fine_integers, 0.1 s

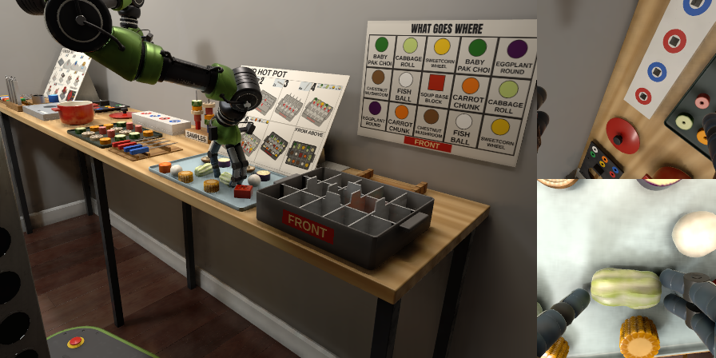R 349 -309 26, 0 0 -100, -33 -95 0, 60, tips 0 -40 145, 12 36 146, -12 39 146. L 706 294 252, 53 10 -84, -84 -5 -54, 126, tips 0 75 145, 12 -74 147, -12 -74 147. Base. Camera -439 -850 369, 83 44 -35, 48 -88 1
34857,-30942,2568,30953,-5204,-17,6033,0,-4000,14511,1151,3591,14649,-1152,3896,14620,70567,29356,25189,-19381,17991,-4636,12610,0,7518,14543,1152,-7409,14653,-1151,-7409,14653,0,0,0

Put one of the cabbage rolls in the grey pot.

34746,-30938,2313,30951,-5200,-12,5253,0,-3500,14511,1151,3291,14649,-1151,3395,14620,70531,29378,25207,-19381,17991,-4635,12610,0,7519,14542,1151,-7410,14652,-1151,-7410,14652,11,8,2
